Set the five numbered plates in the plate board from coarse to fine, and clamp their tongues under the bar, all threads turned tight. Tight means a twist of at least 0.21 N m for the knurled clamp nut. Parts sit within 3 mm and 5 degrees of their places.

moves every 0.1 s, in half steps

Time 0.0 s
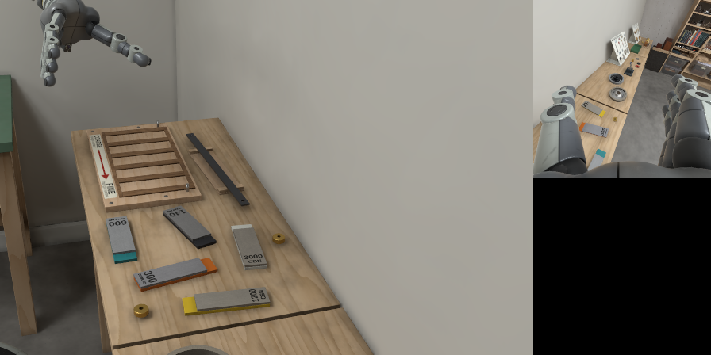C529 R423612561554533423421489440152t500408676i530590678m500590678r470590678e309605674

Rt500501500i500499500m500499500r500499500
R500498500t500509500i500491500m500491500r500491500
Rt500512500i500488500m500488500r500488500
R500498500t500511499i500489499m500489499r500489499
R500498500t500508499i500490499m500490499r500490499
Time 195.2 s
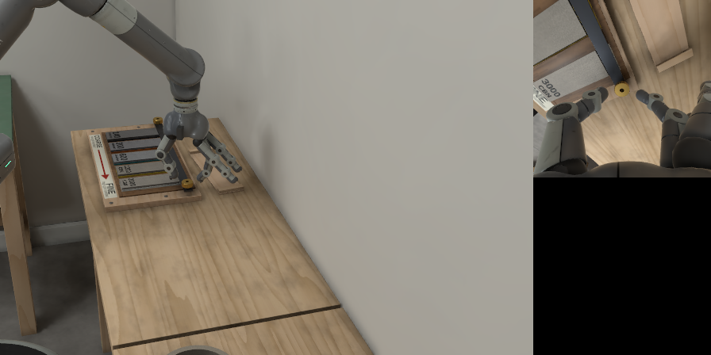C529 R455710641501600500599499485048t500463676i530624657m500535678r470625657e385584604

R483432494505500487500
R470422487510500476500
R464424486511500472500
R464436486511500472500
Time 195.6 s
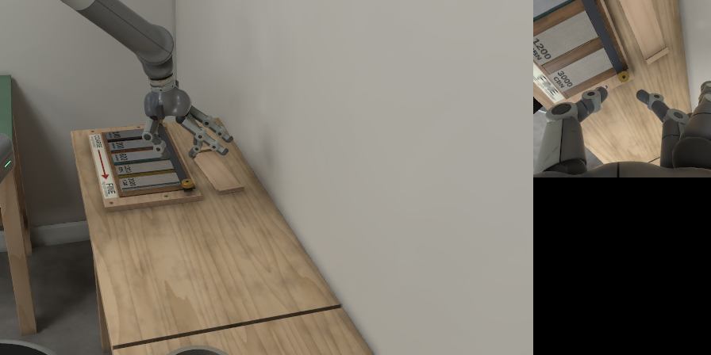C529 R450696639517598506597484484049t500463676i530625657m500535678r470625657e366571599

R474454490509500478500
R481468494506500485500
R489480495504500491500
hold
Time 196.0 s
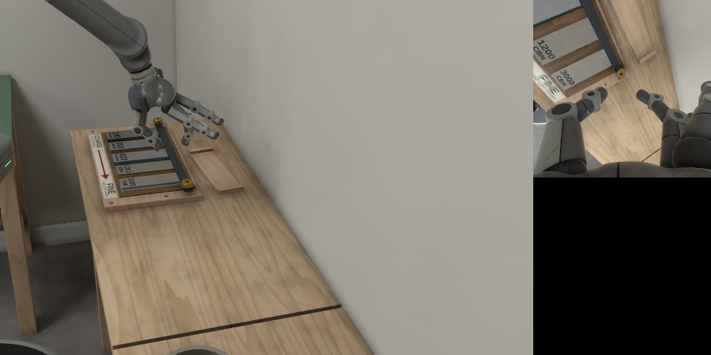C529 R446687637531594512594471483049t500463676i530625657m500535678r470625657e351565596

hold
hold
R500500500
R500500502t500505500m500495500
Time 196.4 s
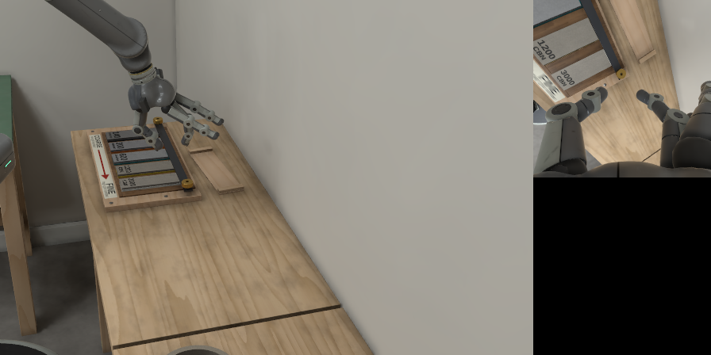C529 R446688638531594512594472483049t500463676i530625657m500535678r470625657e351565596

R496500518t500505499i500499501m500494499
R491500539500498500500t500512497i500495504m500483496r500497503
R486498560499492498500t500504499i500500501m500496499r500499500
R482500578497486493500t500510498i500496503m500487497r500498502
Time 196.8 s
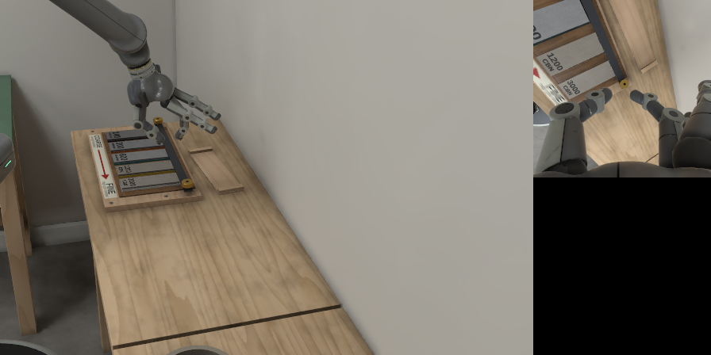C529 R444688646531594512595471486029t500471675i530622659m500524676r470622659e352566598

R477500597501480488500t500497501i500503498m500506502r500502498
R472500613506474483500t500497501
R471502616511468480500
R471502616513462478500r500503497
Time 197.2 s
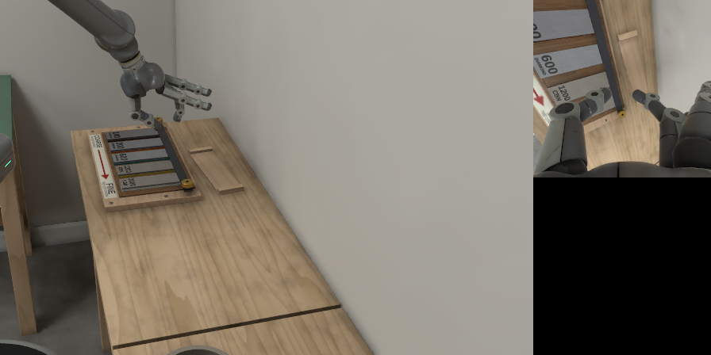C529 R438688673539589525591458506036t500469676i530625657m500529678r470622660e352566603

R471500616510460482500
R470500618508460485500
R474500619501460488500
R475502617492462492500
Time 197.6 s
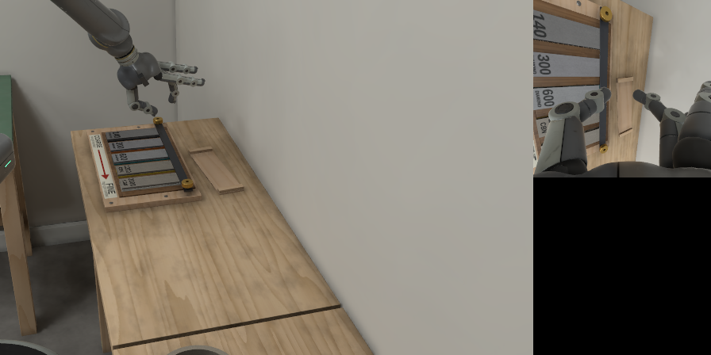C529 R432688700538584538580449532037t500469676i530625657m500529678r470622659e356569610

R477504616481464504500
R478508610472464514500
R484516595469470517500e570560572
R486524579469476519500e557566581
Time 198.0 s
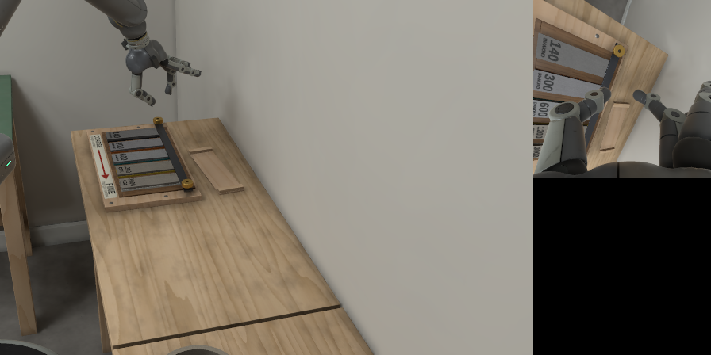C529 R427691722521594526573467560037t500469676i530625657m500529678r470622659e370579623

R485528573471478520500
R489538563473480518500e538582591
R492554552474482516500e518586599
R491564549476484515500e506594600
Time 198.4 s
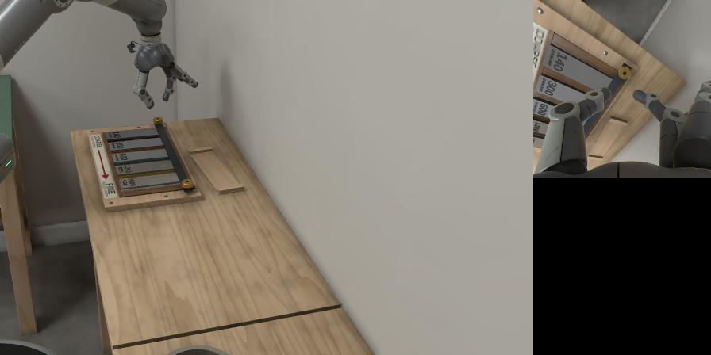C529 R424701735504600507565492575037t500469676i530625657m500529678r470622659e379597644

R493568539483486510500
R497570522491488504500
R499558506496494501500
R498540501
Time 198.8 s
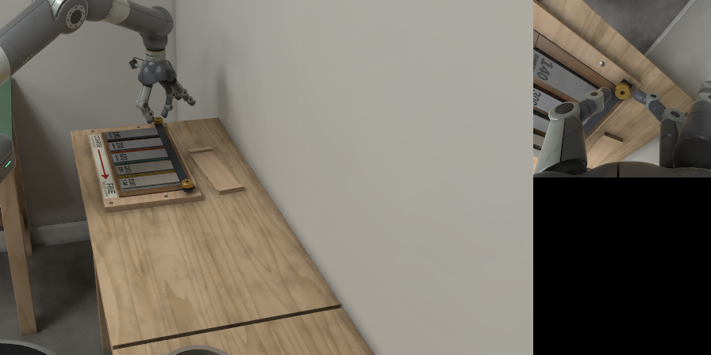C529 R423715740500600499560501580037t500469676i530625657m500529678r470622659e380613657

R500520502
hold
hold
hold
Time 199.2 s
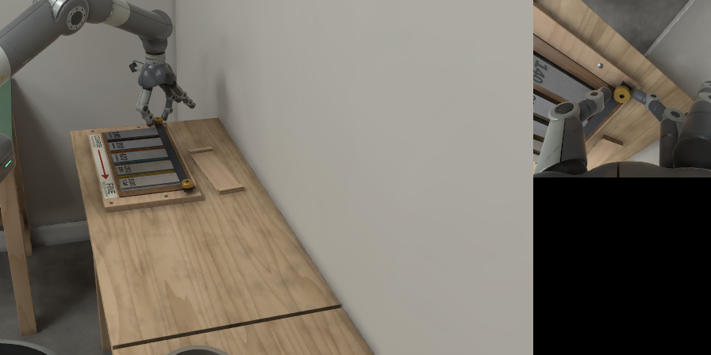C529 R423717740500600499560501580037t500469676i530625657m500529678r470622659e381614657

hold
hold
R500500500
hold
R502502500
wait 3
Rt500504500m500495500r500502498
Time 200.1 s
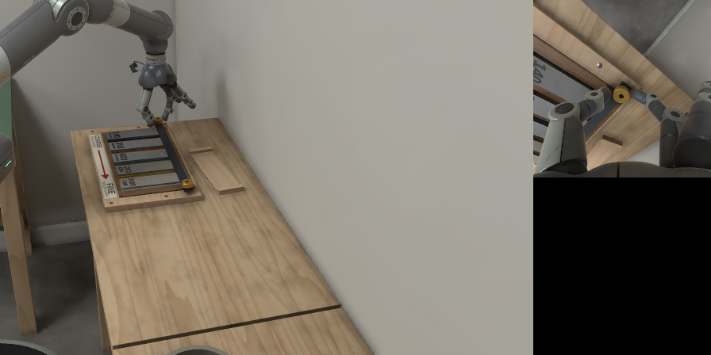C529 R423717740500600500560500580037t500469676i530625657m500529678r470622659e381614657

hold
Rt500504500m500495500
Rt500504500m500495500r500503497
Rt500499500m500495500
Rt500499500m500495500
